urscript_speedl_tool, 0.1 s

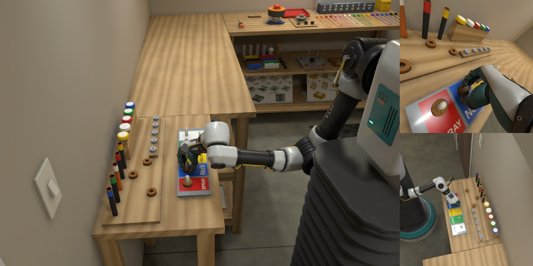R -61 757 878, -12 99 -1, -59 -6 80, 26, tips 15 27 125, 24 69 126, 7 67 126, -10 41 61, -21 40 55. Base. Camera 784, -1 57 82, 100 3 0

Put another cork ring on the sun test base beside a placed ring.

speedl(in_tool([0.006, 0.003, -0.057, 0.00, 0.00, 0.00]), a=5)
rq_move(161)
set_thumb([0.000, 0.000, 0.000])
set_index([0.000, 0.000, 0.000])
set_middle([0.000, 0.000, 0.000])
set_ring([0.000, 0.000, 0.000])
set_little([0.000, 0.000, 0.000])
set_base([0.000, 0.000, 0.00])
